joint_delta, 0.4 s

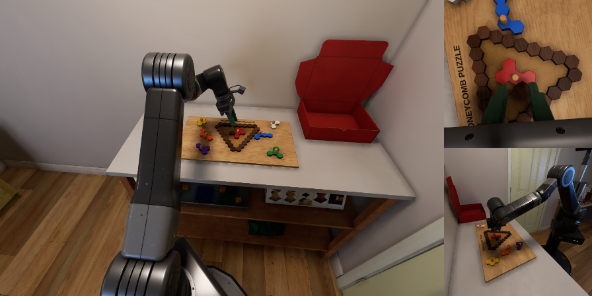R joints 47 60 51 -23 74 104, 407 -587 94, -30 -22 -93, -59 81 0, 28. Torso joints 432. Camera -108 -56 656, 53 -47 -71, -66 -75 0

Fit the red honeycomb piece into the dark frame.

R516536505493458503500
